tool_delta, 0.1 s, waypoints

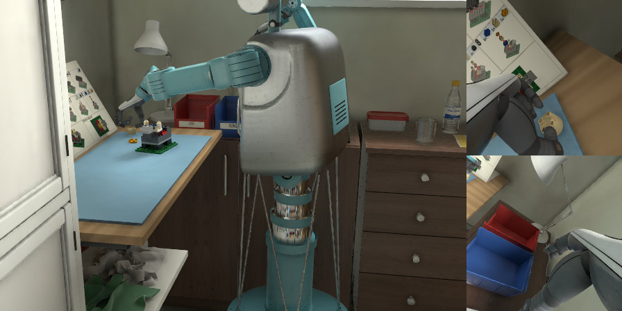R 134 273 2336, 0 100 0, -90 0 43, 96, tips 15 -12 123, 21 106 124, 4 106 125. L -381 531 2057, 0 100 0, 100 0 -6, 23, tips 17 -21 106, 17 -73 108, 6 -44 74. Base. Camera 557, 0 29 96, 100 0 0

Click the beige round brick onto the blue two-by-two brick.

R500500499 L496504504500500500501t500500500i500500500m500500499 B500500500
